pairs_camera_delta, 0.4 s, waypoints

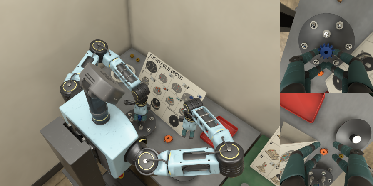R 239 194 1306, 4 61 79, -25 77 -59, 30, tips 19 -23 131, 19 23 131, -19 23 131, -19 -23 131. L 10 134 1421, 3 63 78, 25 -76 60, 29, tips 18 22 131, 19 -23 131, -19 -6 125, -19 5 125. Base. Camera 1310, -4 -61 -79

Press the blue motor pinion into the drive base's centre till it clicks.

R: position x=+0 y=+0 z=+0 grip=+1 thumb thumb_x=+0 thumb_y=+0 thumb_z=+0 index index_x=+0 index_y=+0 index_z=+0 middle middle_x=+0 middle_y=+0 middle_z=+0 ring ring_x=+0 ring_y=+0 ring_z=+0 | L: position x=+1 y=+8 z=+10 rotation rx=+0.0 ry=+0.0 rz=-0.1 grip=-15 thumb thumb_x=+0 thumb_y=-21 thumb_z=-7 index index_x=+0 index_y=+35 index_z=-17 middle middle_x=+0 middle_y=+13 middle_z=-7 ring ring_x=+0 ring_y=-13 ring_z=-7 | base forward=+0 left=+0 turn_left=+0.0
